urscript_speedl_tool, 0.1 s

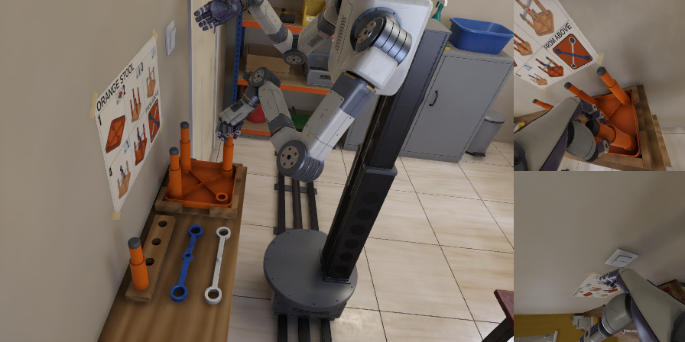R -96 295 1145, -3 -14 -99, -90 43 -3, 96, tips 15 -12 123, 21 106 124, 4 106 125, -13 107 122, -28 104 102. L -24 657 1002, 0 100 0, 91 0 42, 23, tips 15 -27 124, 24 -65 126, 6 -65 125, -10 -41 66, -21 -39 59. Base. Camera 839, 6 62 78, 99 -10 0

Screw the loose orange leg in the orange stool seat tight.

speedl(in_tool([0.000, 0.000, 0.000, 0.00, 0.00, 0.00]), a=5) # right
rq_move(0) # right
set_thumb([0.000, 0.000, 0.000]) # right
set_index([0.000, 0.000, 0.000]) # right
set_middle([0.000, 0.000, 0.000]) # right
set_ring([0.000, 0.000, 0.000]) # right
set_little([0.000, 0.000, 0.000]) # right
speedl(in_tool([0.000, 0.000, 0.000, 0.00, 0.00, 1.91]), a=5) # left
rq_move(241) # left
set_thumb([0.010, -0.088, -0.029]) # left
set_index([-0.010, 0.040, -0.020]) # left
set_middle([-0.010, 0.033, -0.019]) # left
set_ring([0.000, 0.000, -0.020]) # left
set_little([0.010, 0.000, -0.020]) # left
set_base([0.000, 0.000, 0.00])
